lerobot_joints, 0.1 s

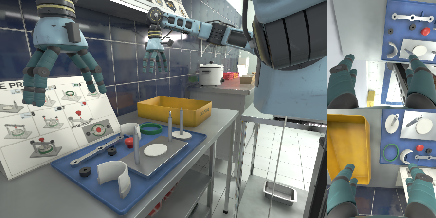R joints 109 26 -92 69 -77 102 134, 550 -143 284, 0 0 -100, 0 100 0, 112, tips 19 -66 131, 19 66 131, -19 66 131, -19 -66 131. L joints -18 132 18 103 -51 77 -68, 443 343 259, 0 0 -100, 0 -100 0, 112, tips 19 66 131, 19 -66 131, -19 -66 131, -19 66 131. Torso joints 687. Base. Camera 102 542 310, 50 -83 -25, -86 -51 -2
{"right_j1.pos": 108.5, "right_j2.pos": 25.8, "right_j3.pos": -91.7, "right_j4.pos": 68.7, "right_j5.pos": -76.7, "right_j6.pos": 101.9, "right_j7.pos": 134.0, "right_grip.pos": 100, "right_thumb_x.pos": 18.6, "right_thumb_y.pos": -65.8, "right_thumb_z.pos": 131.2, "right_index_x.pos": 18.6, "right_index_y.pos": 65.7, "right_index_z.pos": 131.2, "right_middle_x.pos": -18.6, "right_middle_y.pos": 65.7, "right_middle_z.pos": 131.2, "right_ring_x.pos": -18.6, "right_ring_y.pos": -65.7, "right_ring_z.pos": 131.2, "left_j1.pos": -17.5, "left_j2.pos": 132.2, "left_j3.pos": 17.5, "left_j4.pos": 102.9, "left_j5.pos": -51.5, "left_j6.pos": 77.5, "left_j7.pos": -68.2, "left_grip.pos": 100, "left_thumb_x.pos": 18.6, "left_thumb_y.pos": 66.1, "left_thumb_z.pos": 131.0, "left_index_x.pos": 18.6, "left_index_y.pos": -66.1, "left_index_z.pos": 131.0, "left_middle_x.pos": -18.6, "left_middle_y.pos": -66.1, "left_middle_z.pos": 131.0, "left_ring_x.pos": -18.6, "left_ring_y.pos": 66.1, "left_ring_z.pos": 131.0, "t1.pos": 686.8, "forward.pos": 0.0, "left.pos": 0.0, "turn_left.pos": 0.0}

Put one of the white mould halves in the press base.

{"right_j1.pos": 108.5, "right_j2.pos": 25.8, "right_j3.pos": -91.7, "right_j4.pos": 68.7, "right_j5.pos": -76.7, "right_j6.pos": 101.9, "right_j7.pos": 134.0, "right_grip.pos": 100, "right_thumb_x.pos": 18.6, "right_thumb_y.pos": -65.8, "right_thumb_z.pos": 131.2, "right_index_x.pos": 18.6, "right_index_y.pos": 65.7, "right_index_z.pos": 131.2, "right_middle_x.pos": -18.6, "right_middle_y.pos": 65.7, "right_middle_z.pos": 131.2, "right_ring_x.pos": -18.6, "right_ring_y.pos": -65.7, "right_ring_z.pos": 131.2, "left_j1.pos": -17.6, "left_j2.pos": 132.2, "left_j3.pos": 17.6, "left_j4.pos": 102.9, "left_j5.pos": -51.5, "left_j6.pos": 77.5, "left_j7.pos": -68.2, "left_grip.pos": 100, "left_thumb_x.pos": 18.6, "left_thumb_y.pos": 66.1, "left_thumb_z.pos": 131.0, "left_index_x.pos": 18.6, "left_index_y.pos": -66.1, "left_index_z.pos": 131.0, "left_middle_x.pos": -18.6, "left_middle_y.pos": -66.1, "left_middle_z.pos": 131.0, "left_ring_x.pos": -18.6, "left_ring_y.pos": 66.1, "left_ring_z.pos": 131.0, "t1.pos": 686.8, "forward.pos": -0.2, "left.pos": 0.0, "turn_left.pos": 0.0}
